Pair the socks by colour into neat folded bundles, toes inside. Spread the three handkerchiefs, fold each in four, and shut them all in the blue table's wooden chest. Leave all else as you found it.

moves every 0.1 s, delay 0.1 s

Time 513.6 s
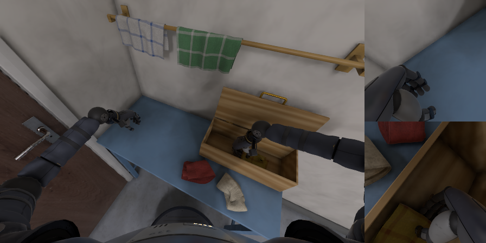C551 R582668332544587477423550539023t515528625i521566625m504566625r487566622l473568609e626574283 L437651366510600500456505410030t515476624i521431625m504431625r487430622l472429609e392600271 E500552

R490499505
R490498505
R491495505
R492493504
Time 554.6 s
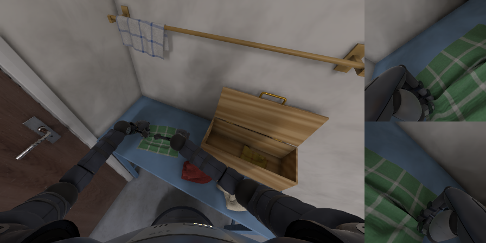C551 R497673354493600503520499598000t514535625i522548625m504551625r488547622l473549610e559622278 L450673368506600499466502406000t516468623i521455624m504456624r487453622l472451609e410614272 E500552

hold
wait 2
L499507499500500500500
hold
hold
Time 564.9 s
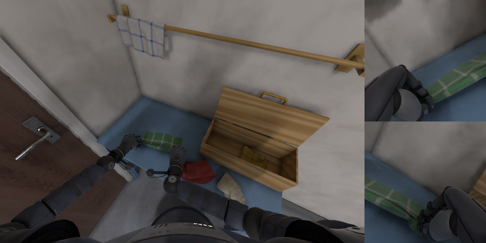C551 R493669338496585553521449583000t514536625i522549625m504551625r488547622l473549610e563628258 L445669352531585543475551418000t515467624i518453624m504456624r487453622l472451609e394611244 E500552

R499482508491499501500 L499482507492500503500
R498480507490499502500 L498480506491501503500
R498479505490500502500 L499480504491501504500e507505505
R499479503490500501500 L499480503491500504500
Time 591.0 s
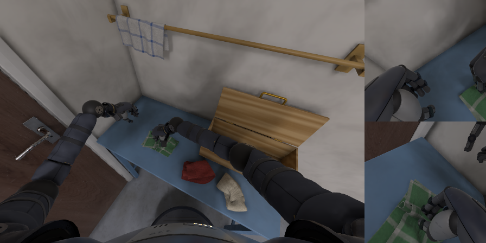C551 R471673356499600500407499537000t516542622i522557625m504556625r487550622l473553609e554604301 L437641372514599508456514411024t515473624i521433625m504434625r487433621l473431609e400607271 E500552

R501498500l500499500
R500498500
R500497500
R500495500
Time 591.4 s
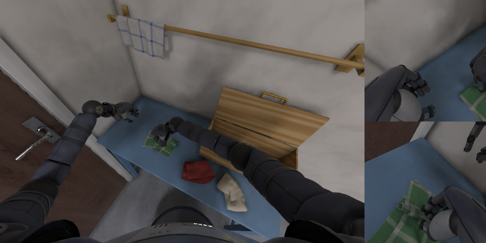C551 R471672355499600500407499537000t516542622i522556625m504556625r487550622l473552609e554604301 L437641372514599508456514411024t515473624i521433625m504434625r487433621l473431609e400607271 E500552

R500493500
R500491500
R500489500
R500487500
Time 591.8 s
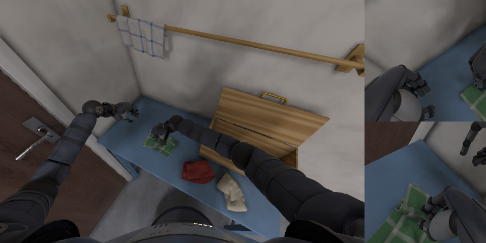C551 R471668356499600501407499537000t516542622i522556625m504556625r487550622l473552609e556603302 L437641372514599508456514411024t515473624i521433625m504434625r487433621l473431609e400607271 E500552

R500485500
R500484500
R500483499
R500481500
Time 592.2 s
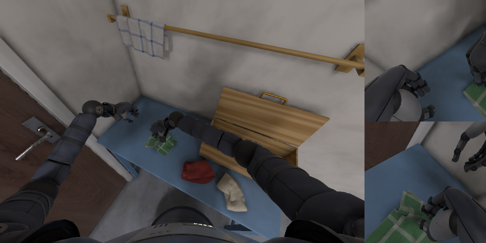C551 R471662355499600500407499537000t516542622i522556625m504555625r487550622l473552609e558602303 L437641372514599508456514411024t515473624i521433625m504434625r487433621l473431609e400607271 E500552

R501479500
R500478500
R500478500
R500477500
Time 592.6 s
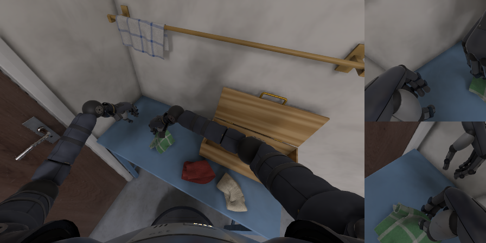C551 R471651356499600501407499537000t516543622i522556625m504555625r487550622l473552609e561599306 L437641372514599508456514411024t515473624i521433625m504434625r487433621l473431609e400607271 E500552

R500477500
R500478499
R500478499
R500478500e504490507
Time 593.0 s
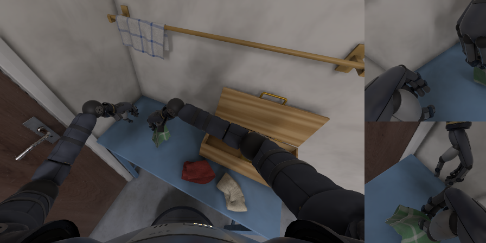C551 R471641355499600501407499537000t516543622i522556625m504555625r487550622l473552609e562596308 L437641372514599508456514411024t515473624i521433625m504434625r487433621l473431609e400607271 E500552

R500480500
R500483500
R500491500
R500497500
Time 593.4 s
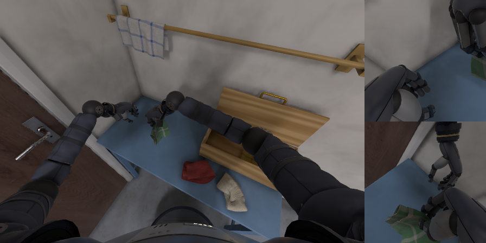C551 R471634355499600501407499537000t516543622i522556625m504555625r487550622l473552609e563593310 L437641372514599508456514411024t515473624i521433625m504434625r487433621l473431609e400607271 E500552

hold
hold
hold
hold
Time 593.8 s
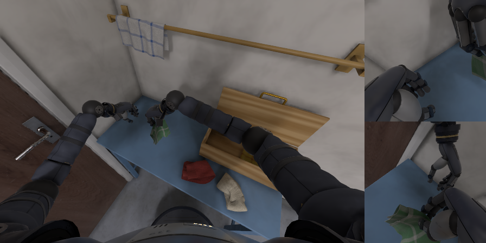C551 R471634355499600500407499537000t516543622i522556625m504555625r487550622l473552609e563593310 L437641372514599508456514411024t515473624i521433625m504434625r487433621l473431609e400607271 E500552

hold
hold
hold
hold
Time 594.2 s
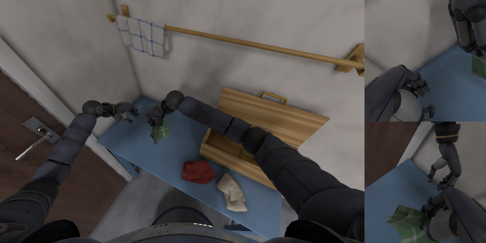C551 R471634355499600500407499537000t516543622i522556625m504555625r487550622l473552609e563593310 L437641372514599508456514411024t515473624i521433625m504434625r487433621l473431609e400607271 E500552

hold
hold
R505493499
R512486498
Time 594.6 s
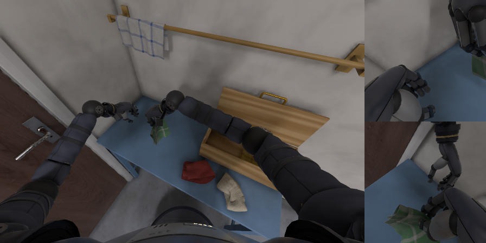C551 R471633355499600500407499537000t516543622i522556625m504555625r487550622l473552609e564593310 L437641372514599508456514411024t515473624i521433625m504434625r487433621l473431609e400607271 E500552

R519479498500501500500
R524475498
R527474497500501500500
R527476496
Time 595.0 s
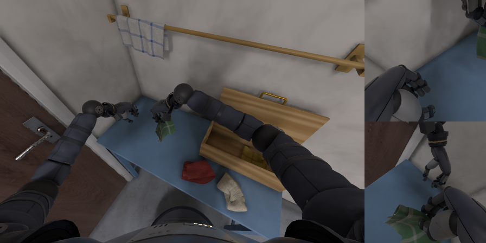C551 R481623354499600501408499538000t516543622i522556625m504555625r487550622l473552609e574590311 L437641372514599508456514411024t515473624i521433625m504434625r487433621l473431609e400607271 E500552

R527479497499501499500
R528482497499501499500
R529487496
R529490495500501500500
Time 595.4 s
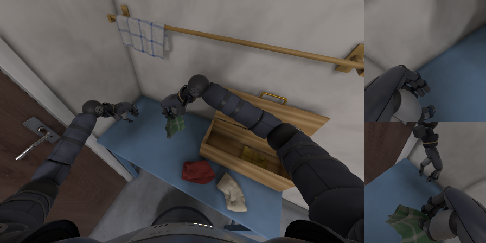C551 R494615353500600500408500539000t516543622i522556625m504555625r487550622l473552609e585587309 L437641372514599508456514411024t515473624i521433625m504434625r487433621l473431609e400607271 E500552

R530493495
R532494496499501499500
R533495496
R534495495499501499500
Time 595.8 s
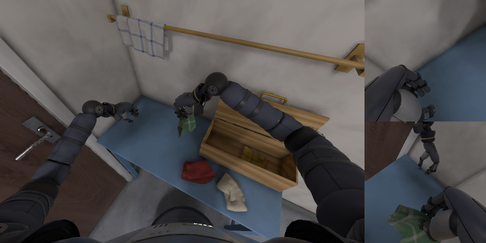C551 R508612351500600500409500541000t516543622i522556625m504555625r487550622l473552609e596586305 L437641372514599508456514411024t515473624i521433625m504434625r487433621l473431609e400607271 E500552

R534496495e528492486
R535496495
R535496494500501499500
R535497493499501499500
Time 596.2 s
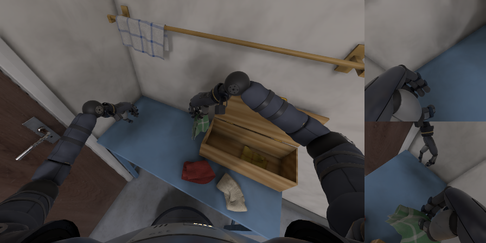C551 R524611349501600500409501542000t516543622i522556625m504555625r487550622l473552609e609583298 L437641372514599508456514411024t515473624i521433625m504434625r487433621l473431609e400607271 E500552

R535497493499501499500
R534499493
R534499492499500499500
R534500491
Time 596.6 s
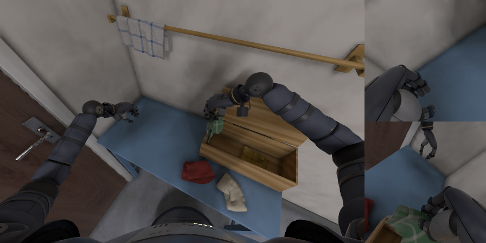C551 R539610346503600499410503543000t516543622i522556625m504555625r487550622l473552609e619580288 L437641372514599508456514411024t515473624i521433625m504434625r487433621l473431609e400607271 E500552

R533500490500501499500
R533501489500501499500
R533501489499500499500
R534502489499500499500
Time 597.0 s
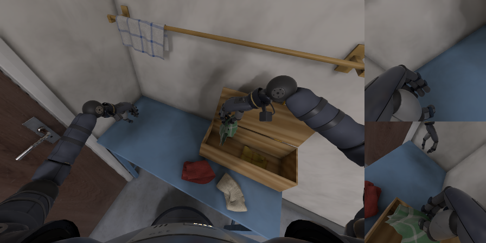C551 R554610341504600499410504544000t516542622i522556625m504555625r487550622l473552609e629575277 L437641372514599508456514411024t515473624i521433625m504434625r487433621l473431609e400607271 E500552

R534502489
R533503489499501499500
R533503488
R532503488
